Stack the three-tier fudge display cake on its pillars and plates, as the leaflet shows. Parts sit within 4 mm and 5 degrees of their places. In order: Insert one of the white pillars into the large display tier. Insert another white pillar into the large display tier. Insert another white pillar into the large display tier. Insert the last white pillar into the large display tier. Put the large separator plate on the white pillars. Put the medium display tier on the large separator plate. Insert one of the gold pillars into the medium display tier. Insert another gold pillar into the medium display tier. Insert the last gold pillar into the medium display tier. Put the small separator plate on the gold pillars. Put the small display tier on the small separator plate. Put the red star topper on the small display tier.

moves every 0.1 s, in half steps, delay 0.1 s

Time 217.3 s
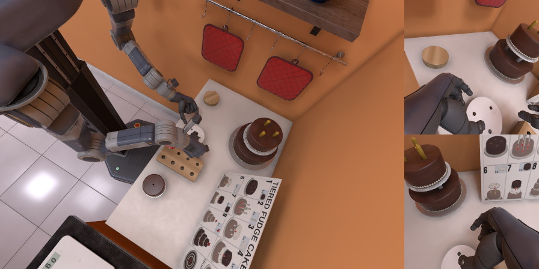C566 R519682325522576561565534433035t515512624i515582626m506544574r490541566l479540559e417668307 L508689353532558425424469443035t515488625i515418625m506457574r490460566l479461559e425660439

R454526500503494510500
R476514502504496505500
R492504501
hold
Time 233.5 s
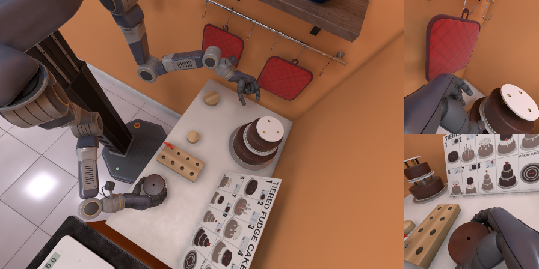C566 R472701279539561569587500451089t515496624i521597625m504602625r488602622l472600604e410665328 L570658362536556425410500457035t515488625i515418625m506457574r490460566l479461559e459666402

Ri500500501m500495500r500496500l500498501
Rm500495500r500496500l500496502
Rm500495500r500496500l500495502
Rt500506501i500497500m500499500r500494500
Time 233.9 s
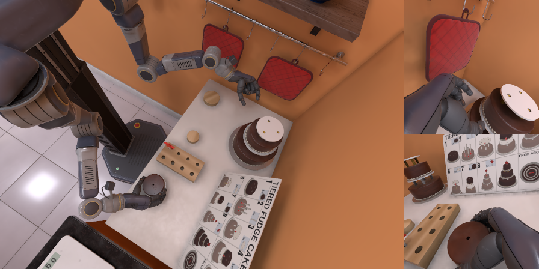C566 R472702279539562569587500451089t515492624i521597625m504596625r488597622l472595607e410665328 L570658362536556425410500457035t515488625i515418625m506457574r490460566l479461559e459666402

Rt500514502i500493500m500499500l500498501
Rt500520502i500491501m500497500
Rt500520502i500491501m500495500
Rt500520501i500489501m500493500r500497500l500499500
R500496500t500519501
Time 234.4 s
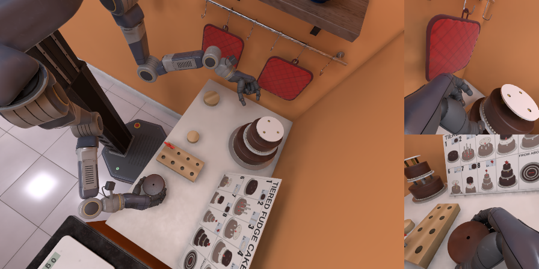C566 R472702279539562569587500451084t515497624i521596625m504596625r488594622l472592608e410665328 L570658362536556425410500457035t515488625i515418625m506457574r490460566l479461559e459666402

R500476500
R503452502r500496500
R526438512
R553432523
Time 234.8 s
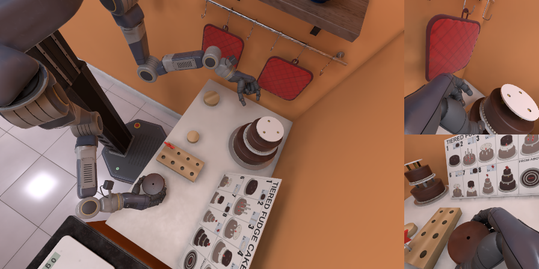C566 R473695280539562569587500451084t515496624i521595625m504596625r487593621l472592608e409665329 L570658362536556425410500457035t515488625i515418625m506457574r490460566l479461559e459666402

R570432531
R574434535
R576434533
R576434533
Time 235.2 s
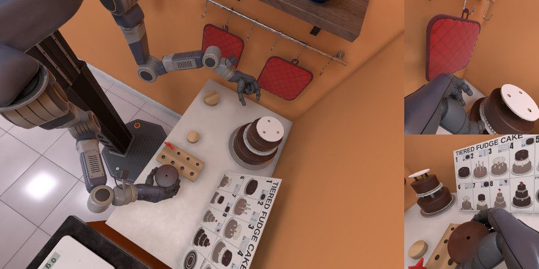C566 R488681287538562569587500451084t515496624i521595625m504596625r487593621l472592608e407665328 L570658362536556425410500457035t515488625i515418625m506457574r490460566l479461559e459666402

R576434533
R576434533
R576434536
R576436536
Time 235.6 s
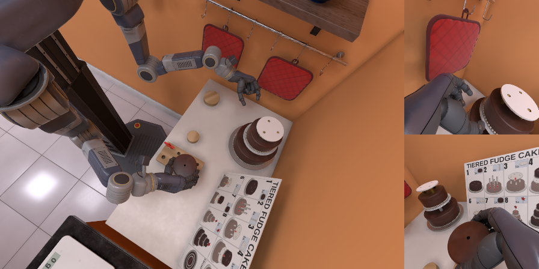C566 R503669293538562569587501451084t515496624i521595625m504596625r487593621l472592608e409667319 L570658362536556425410500457035t515488625i515418625m506457574r490460566l479461559e459666402

R577436534
R579438536500502497500
R582446538
R585452538e571488438
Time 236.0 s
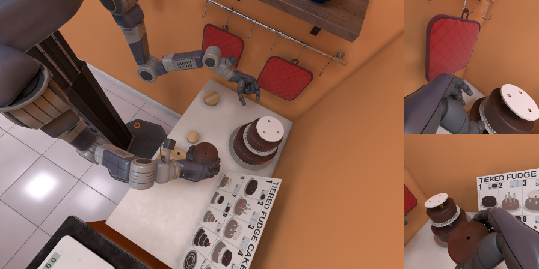C566 R520655300538562569587500451084t515496624i521595625m504596625r487593621l472592608e420668306 L570658362536556425410500457035t515488625i515418625m506457574r490460566l479461559e459666402

R586458539e575482442
R589466539
R591472543501500498500
R594478542
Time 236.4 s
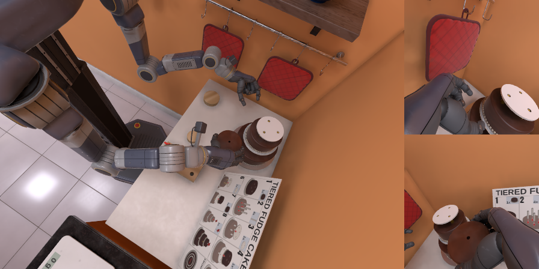C566 R542646310538562569587500451084t515496624i521595625m504596625r487593621l472592608e436665294 L570658362536556425410500457035t515488625i515418625m506457574r490460566l479461559e459666402

R594484542
R592486541
R592486541
R594486542
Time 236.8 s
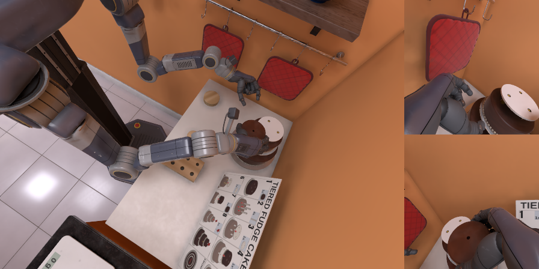C566 R561643318538562569588500452084t515496624i521595625m504596625r487593621l472592608e454657291 L570658362536556425410500457035t515488625i515418625m506457574r490460566l479461559e459666402

R592488541
R587490537
R563506526
R535522514
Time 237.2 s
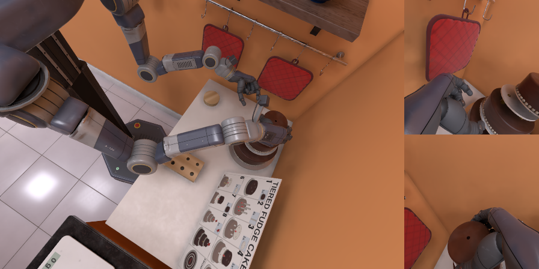C566 R583641328538562569587500452084t515496624i521595625m504596625r487593621l472592608e469646293 L570658362536556425410500457035t515488625i515418625m506457574r490460566l479461559e459666402

R513520503
hold
hold
hold
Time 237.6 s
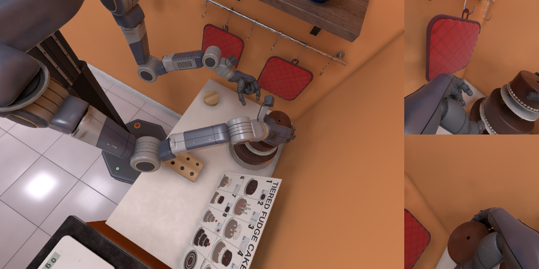C566 R586644329539562568587500451084t515496624i521595625m504596625r487593621l472592608e472644295 L570658362536556425410500457035t515488625i515418625m506457574r490460566l479461559e458666402

hold
hold
hold
R496498499
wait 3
R496508502t500518502i499489501r501496500
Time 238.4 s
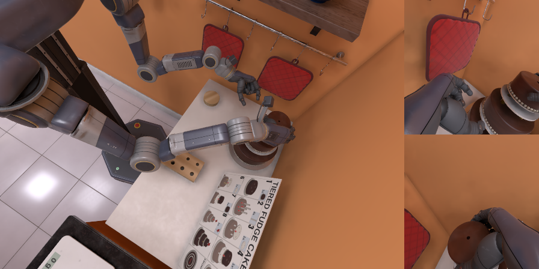C566 R586644329539562568587500451084t515496624i521595625m504596625r487593621l472592608e472644295 L570658362536556425410500457035t515488625i515418625m506457574r490460566l479461559e459666402

R495516504502500501500
R496518502
R497512500
R497506500
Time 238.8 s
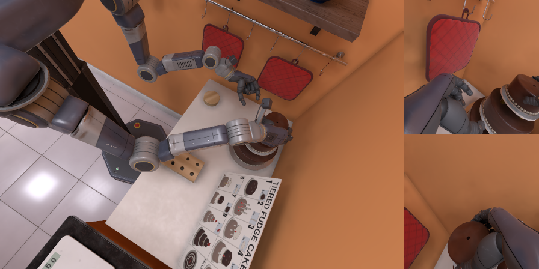C566 R586647329538562569587501451084t515496624i521595625m503596625r488593621l472592608e471645295 L570658362536556425410500457035t515488625i515418625m506457574r490460566l479461559e459666402

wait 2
Rt500509501i500495501m500497500r500498500
R499498502t499500500i500499500m500500501r500500501
Rt500498500i500501500m500502500r500502500l500502500
Rt500498500i500503500m500503500r500503500l500503499
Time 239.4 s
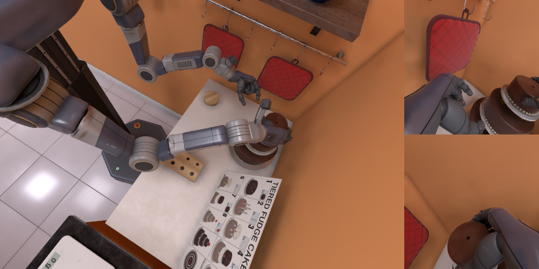C566 R586648330538562569587501451086t515495624i521596625m503596625r488594621l472592608e471645295 L570658362536556425410500457035t515488625i515418625m506457574r490460566l479461559e459666402

Rt500497500i500504500m500504499r500504500l500504499
R497494498t500494499i500506500m500508500r500511500l500508496
R497476498t500495499i500505500m500508500r500510500l500511494
R497454500i500505499l500507496e516480489
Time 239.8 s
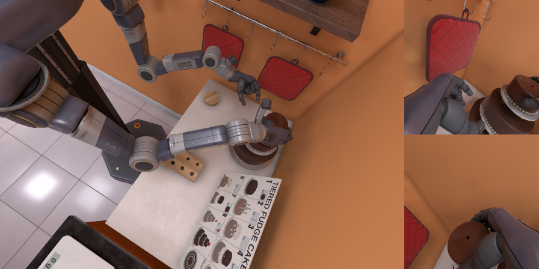C566 R586648330538562569587501451096t515490623i521601625m503601625r488600622l472597606e471645295 L570658362536556425410500457035t515488625i515418625m506457574r490460566l479461559e459666402

R497440500m501502500l499506497
R497436500t500501500r500501500
R497440500
R497450500
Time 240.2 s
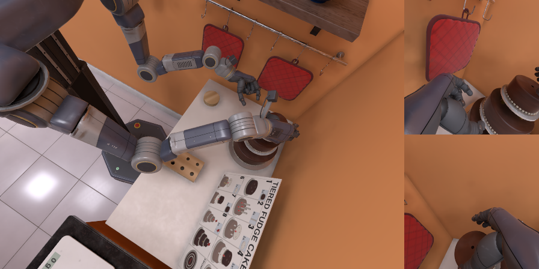C566 R586636329538562569587501451096t515487623i521605624m504607625r488606622l472603603e474641294 L570658362536556425410500457035t515488625i515418625m506457574r490460566l479461559e458666402

R497472500
hold
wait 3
Ri499501499m500491500r500497501
Ri497501499m500469494r500475500l501490505
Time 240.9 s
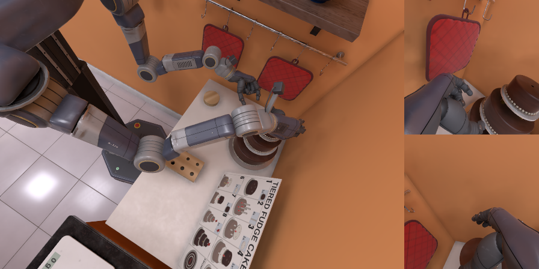C566 R586630330538562569587501451096t515488623i521605624m504607625r487607622l472604602e476638293 L570658362536556425410500457035t515488625i515418625m506457574r490460566l479461559e458666402

Ri495501499m501447474r501445484l504460505
Rm502449453r502441458l507438483
Rm500470457r502462446l506448457
Rm500491480l503476456
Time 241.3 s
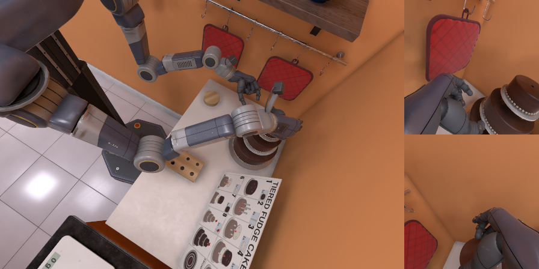C566 R586630330538562569587501451074t515488623i517602625m505553600r488552605l476563606e476638293 L570658362536556425410500457035t515488625i515418625m506457574r490460566l479461559e458666402

Rm501498493r501499484l500498476
Rm501500497r500500496l500501491
Rr500500499l500500496
Rl501500498
